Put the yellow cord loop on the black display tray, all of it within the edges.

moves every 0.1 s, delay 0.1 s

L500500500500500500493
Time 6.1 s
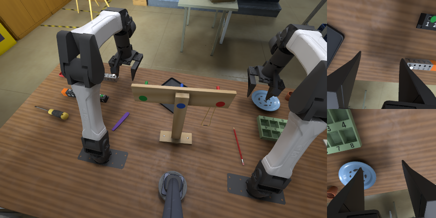C556 R603630353500600501402500520075 L457630383500600500402500519075

L510501496499496497500
L526504490497490493493
L538504486495485489500
L544503484494483488493
L545500482493482488500
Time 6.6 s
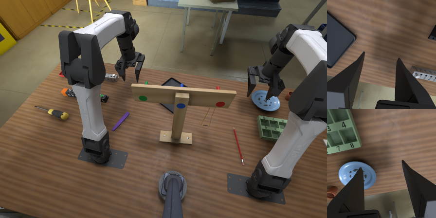C556 R603630353500600501402500520075 L469632378512599496401512504055

L545497481491483488493
L546494480490484488500
L547492479489484489494
L548490477487485489500
L549489474486486489500
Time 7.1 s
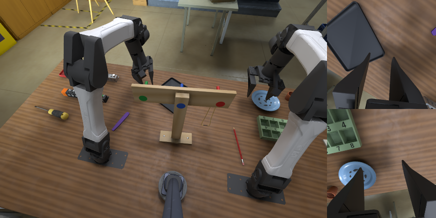C556 R603630353500600501402500520075 L492629367534593483408528472042

L551488470485487490500
L553487468484488490500
L554486466482489490500
L554485465482491490500
L555484464481492491500
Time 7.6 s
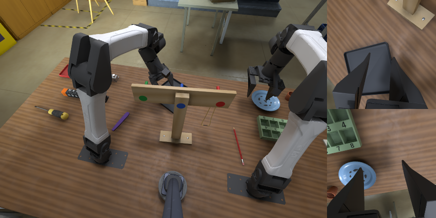C556 R603630353500600501402500520075 L516623352551579467420531449042

L555484464480494492500
L556484465480495492500
L557485468479496493500
L545489475483498494500
L525494487
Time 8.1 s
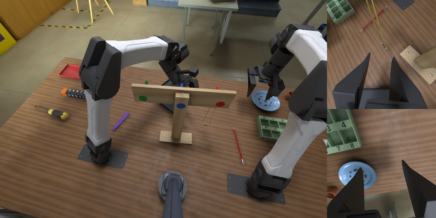C556 R603630353500600501402500520075 L539617339561562451426523436042

hold
hold
L502499498499500500500
L508500494498499502500
L514500488497498505500
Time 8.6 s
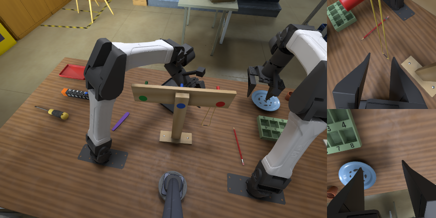C556 R603630353500600501402500520075 L542616336561560449426520435042

L518501484497497507500
L518502482497497508500
L518503483498498508500
L517503483498498507500
L512503489
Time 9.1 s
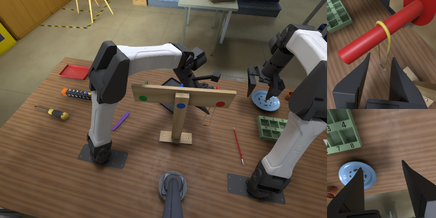C556 R603630353500600501402500520075 L550617328556564448427509432042

L506502495
L503501499500500501500
L501501501500500501460
L500502501500499501460
L500502500500499501469
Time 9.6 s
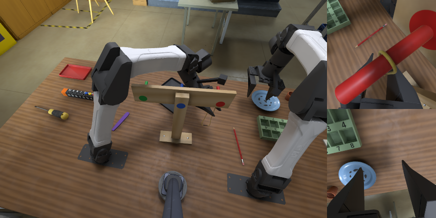C556 R603630353500600501402500520075 L551617327555565448427508432009

hold
L500500501
hold
hold
hold
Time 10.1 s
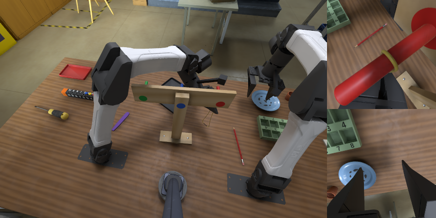C556 R603630353500600501402500520075 L551617327556565448427507432000

hold
hold
hold
hold
hold
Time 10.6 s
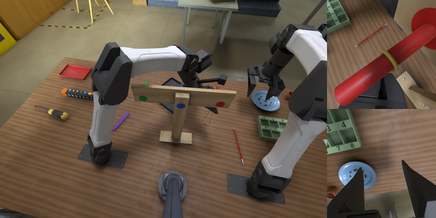C556 R603630353500600501402500520075 L551617327556565448427507432000

hold
hold
hold
hold
hold
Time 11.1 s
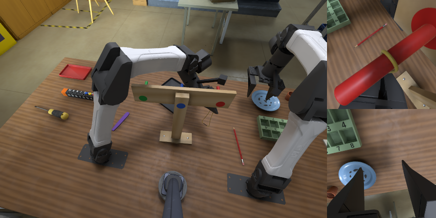C556 R603630353500600501402500520075 L551617327556565448427507432000

hold
hold
hold
hold
hold
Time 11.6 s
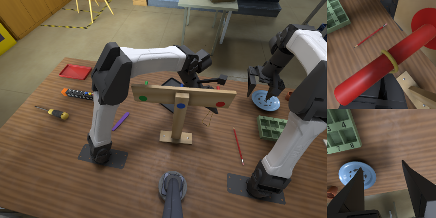C556 R603630353500600501402500520075 L551617327556565448427507432000

hold
hold
hold
hold
hold
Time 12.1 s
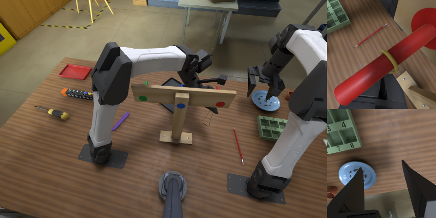C556 R603630353500600501402500520075 L551617327556565448427507432000

hold
hold
L500492512500497497500
L500483524500493493500
L501474531500491491500
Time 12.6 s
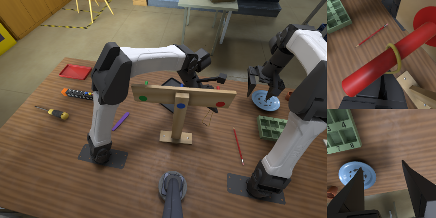C556 R603630353500600501402500520075 L551615331559563450430510429000

L502470533501490491500
L502468536502490492500
L501468538503490493500
L495471539504489494500
L486477541504489496500
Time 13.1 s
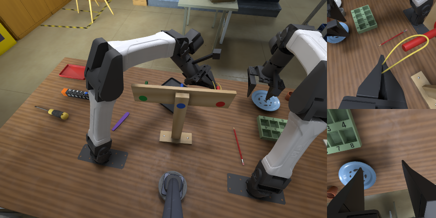C556 R603630353500600501402500520075 L550601350575557465446521418000

L476488541504490499500
L467498540504491500500
L461508535504493502500
L457515531504494503500
L455521527504495504500
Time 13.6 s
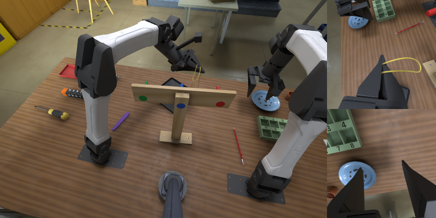C556 R603630353500600501402500520075 L534603367577560478456525414000

L454526524503496505500
L457530524502499507500
L460533525502501509500
L469536527500504511500
L478534526498506511500
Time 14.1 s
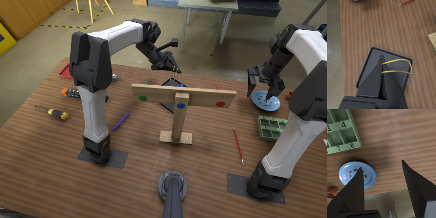C556 R603630353500600501402500520075 L517617379569570480453522415000

L487523517498505508500
hold
hold
L499502501
hold
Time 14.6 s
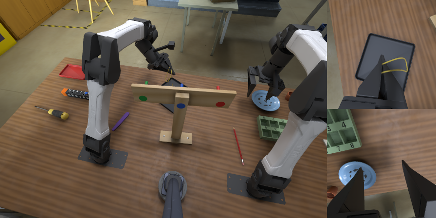C556 R603630353500600501402500520075 L514621382565573476449518416000

hold
hold
hold
hold
hold
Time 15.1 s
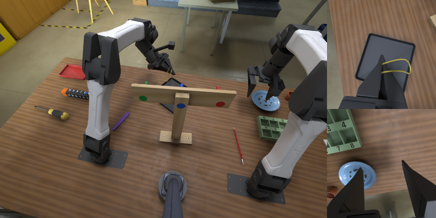C556 R603630353500600501402500520075 L515621382565573476449518416000

hold
hold
hold
hold
hold
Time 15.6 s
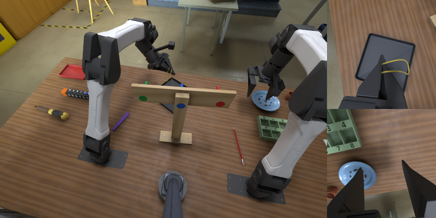C556 R603630353500600501402500520075 L515621382565573476449518416000

hold
hold
hold
hold
hold
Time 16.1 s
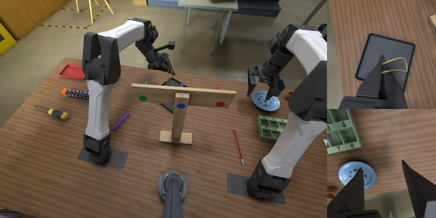C556 R603630353500600501402500520075 L515621382565573476449518416000

hold
hold
hold
hold
hold
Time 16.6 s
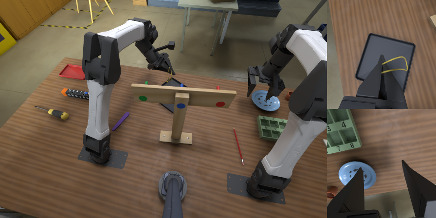C556 R603630353500600501402500520075 L515621382565573476449518416000

L502514500500502504500
L504526500499504507500
L504534500499505509500
L503534499499505508500
L502533499500505508500
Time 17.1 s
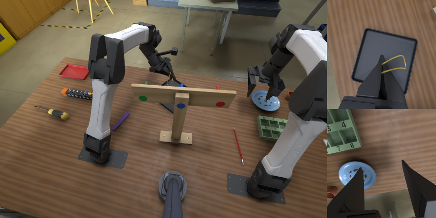C556 R603630353500600501402500520075 L516632382556578473444512418000

L502532500500505508500
L501530501500505508500
L500529500500505507500
L500527499500504507500
L499526499499504506500
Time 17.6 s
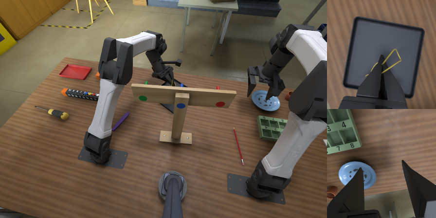C556 R603630353500600501402500520075 L517646382544584468437504423000

L499525499500504506500
L499523498500504505500
L500515498500503504500
hold
L500503500
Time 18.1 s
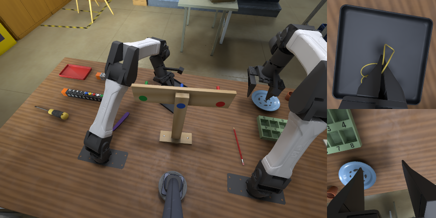C556 R603630353500600501402500520075 L517653382538586466434500425000

L499502500
hold
hold
hold
L499501500500501500530
hold
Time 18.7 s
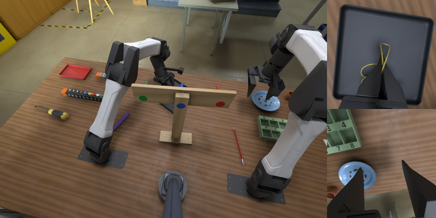C556 R603630353500600501402500520075 L517653382538586466434500425000

hold
L499501499500500501500
L498496501500499499504
L495483506500496494500
L494467511500493489512
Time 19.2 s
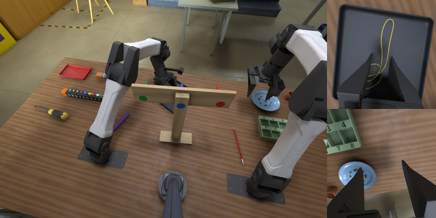C556 R603630353500600501402500520075 L516651383541585467435502424034

L490455514501491486500
L488449514501490484514
L485445513502489483500
L486451511502491485500
L491468506501494490500
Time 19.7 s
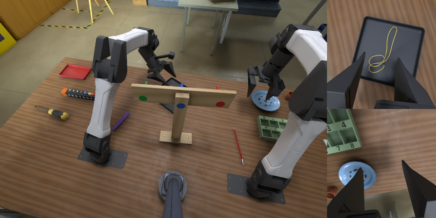C556 R603630353500600501402500520075 L511631388562575476448516416060

hold
hold
hold
hold
hold
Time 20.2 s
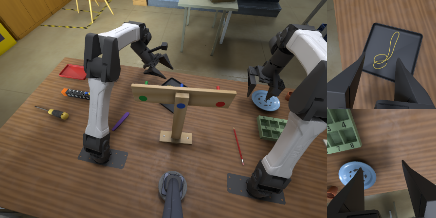C556 R603630353500600501402500520075 L509626390567571478452519415060

hold
hold
hold
hold
hold
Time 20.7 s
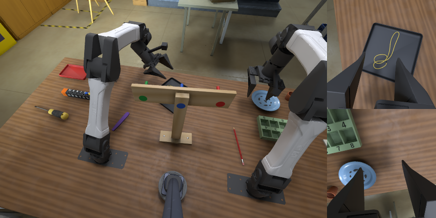C556 R603630353500600501402500520075 L509626390567571478452519415060

done
